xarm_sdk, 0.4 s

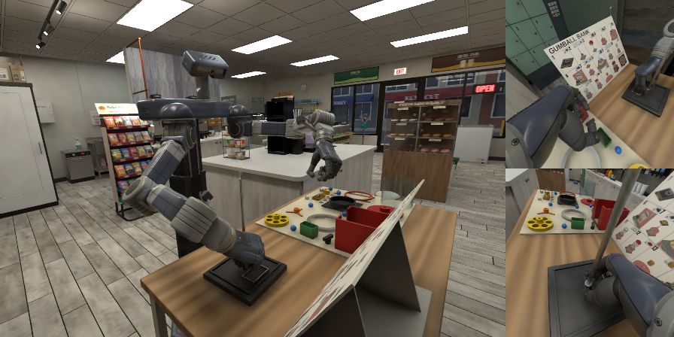R 474 -401 943, -29 30 -91, 73 69 0, 8, tips 14 35 124, 24 58 125, 7 59 125, -10 40 63, -21 39 57. L 584 -134 1104, -29 -30 -91, -76 65 3, 13, tips 17 -27 106, 18 -67 107, 6 -44 74, -10 -40 66, -21 -39 60. Base. Camera 770 -852 1314, -49 84 -22, 87 49 -4
right.set_servo_cartesian([474.2, -400.9, 942.6, -179.7, -24.7, 133.3])
right.set_gripper_position(74)
right.move_thumb(14.2, 35.1, 123.9)
right.move_index(23.9, 58.2, 125.1)
right.move_middle(6.8, 58.7, 125.0)
right.move_ring(-9.7, 39.8, 62.7)
right.move_little(-20.8, 39.2, 56.5)
left.set_servo_cartesian([583.6, -134.5, 1103.9, 177.9, -24.7, -129.5])
left.set_gripper_position(117)
left.move_thumb(17.2, -26.9, 106.2)
left.move_index(17.5, -66.6, 107.4)
left.move_middle(6.4, -43.8, 73.8)
left.move_ring(-9.8, -40.3, 65.9)
left.move_little(-21.4, -39.3, 59.7)
base.move(0.0, 0.0, 0.0)

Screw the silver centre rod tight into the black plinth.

right.set_servo_cartesian([469.8, -400.6, 941.5, -179.6, -24.8, 87.3])
right.set_gripper_position(0)
right.move_thumb(16.2, 45.4, 120.9)
right.move_index(23.0, 52.2, 123.2)
right.move_middle(5.8, 52.8, 123.0)
right.move_ring(-9.5, 40.7, 57.7)
right.move_little(-20.7, 39.3, 52.8)
left.set_servo_cartesian([583.8, -133.8, 1103.6, 178.0, -24.7, -129.5])
left.move_thumb(17.8, -26.1, 106.9)
left.move_index(17.5, -66.5, 107.3)
left.move_middle(6.4, -43.9, 73.5)
left.move_ring(-9.8, -40.7, 65.4)
left.move_little(-21.2, -39.3, 59.7)
base.move(0.1, 0.0, 0.0)
